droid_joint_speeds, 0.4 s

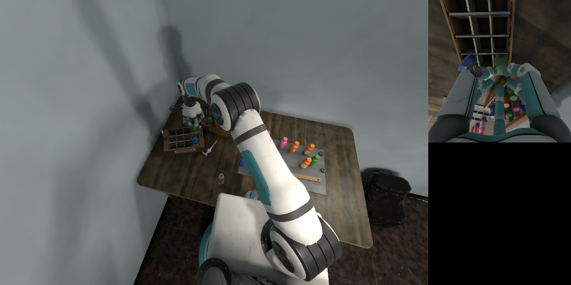R joints -40 60 65 0 55 75, 581 438 145, 0 0 -100, 82 -57 0, 27, tips 0 -22 147, 21 -6 146, 13 18 146, -13 17 146, -21 -6 146. Torso joints 742. Base. Camera 10 204 923, 51 10 -86, 20 -98 0

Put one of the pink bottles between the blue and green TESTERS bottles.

[0.18, -0.40, 0.44, 0.00, -0.05, -0.80, 0.83, 0.000, 0.000, 0.000, 0.000, 0.000, 0.000, 0.000, 0.000, 0.000, 0.000, 0.000, 0.000, 0.000, 0.000, 0.000, 0.000, 0.000, 0.000, 0.000]
